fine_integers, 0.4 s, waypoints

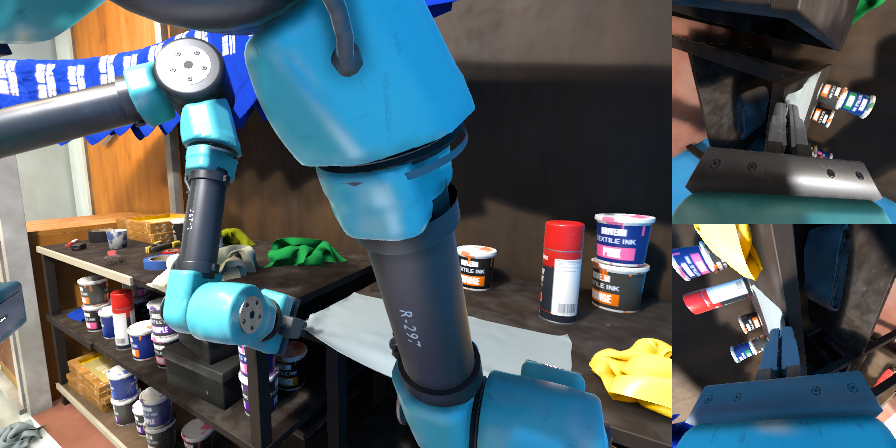R 816 -269 721, 78 49 -40, -34 -21 -92, 2. L 599 79 719, 66 58 -48, 41 25 88, 2. Camera 437 -517 999, 38 91 -14, 92 -39 -2
81614,-26907,72106,-17882,9886,-6468,203,59858,7890,71855,10834,21575,13371,201

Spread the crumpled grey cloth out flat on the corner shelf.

81708,-26804,72726,-17910,9879,-6461,0,59881,7983,72493,10900,21642,13252,0
